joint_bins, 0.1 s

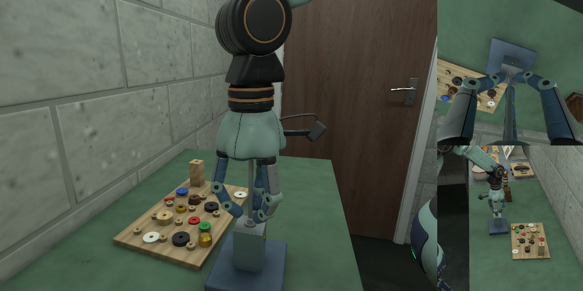R joints -47 20 111 -7 45 -43, 298 329 982, -1 -1 -100, -9 100 -1, 21, tips 0 -19 147, 16 9 146, -16 9 146. Torso joints 285. Base. Camera 133 633 1190, 56 -77 -30, -82 -58 -2

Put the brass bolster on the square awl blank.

128 125 127 129 132 128 40 128 128 128 128 128 128 128 128 128 128 128 128 128
